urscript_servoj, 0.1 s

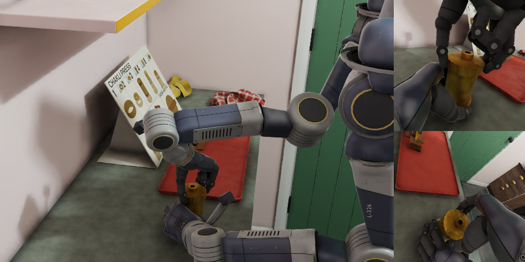R joints -61 66 61 36 -76 -116 141, 428 63 906, -1 0 -100, -42 -91 1, 58, tips 10 9 124, 24 83 125, 6 82 125, -10 43 56, -22 42 51. L joints -3 -6 11 83 74 -58 -38, 429 58 825, -1 -79 -61, -96 18 -23, 56, tips 15 -11 124, 21 -80 125, 4 -84 125, -12 -82 122, -27 -79 109. Torso joints 638. Base. Camera 121 926 1511, 30 -85 -44, -94 -35 3
servoj([-1.0677, 1.1437, 1.0666, 0.6234, -1.3195, -2.0177, 2.4559]) # right
rq_move(101) # right
set_thumb([0.010, 0.009, 0.124]) # right
set_index([0.024, 0.083, 0.125]) # right
set_middle([0.006, 0.082, 0.125]) # right
set_ring([-0.010, 0.043, 0.056]) # right
set_little([-0.022, 0.042, 0.051]) # right
servoj([-0.0524, -0.1009, 0.1860, 1.4515, 1.2960, -1.0099, -0.6666]) # left
rq_move(106) # left
set_thumb([0.015, -0.011, 0.124]) # left
set_index([0.021, -0.080, 0.125]) # left
set_middle([0.004, -0.084, 0.125]) # left
set_ring([-0.012, -0.082, 0.122]) # left
set_little([-0.027, -0.079, 0.109]) # left
set_torso([0.638])
set_base([0.000, 0.000, 0.0000])

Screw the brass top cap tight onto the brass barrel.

servoj([-1.0569, 1.1462, 1.0705, 0.6232, -1.3182, -2.0145, 2.4617]) # right
rq_move(98) # right
set_thumb([0.009, 0.008, 0.124]) # right
set_index([0.025, 0.084, 0.125]) # right
set_middle([0.007, 0.084, 0.125]) # right
set_ring([-0.010, 0.042, 0.056]) # right
set_little([-0.021, 0.041, 0.051]) # right
servoj([-0.0524, -0.1134, 0.1818, 1.4533, 1.3143, -0.9888, -0.6806]) # left
rq_move(145) # left
set_thumb([0.017, -0.043, 0.118]) # left
set_index([0.021, -0.064, 0.123]) # left
set_middle([0.003, -0.073, 0.123]) # left
set_ring([-0.012, -0.076, 0.121]) # left
set_little([-0.028, -0.079, 0.109]) # left
set_base([0.000, 0.000, -0.0002])
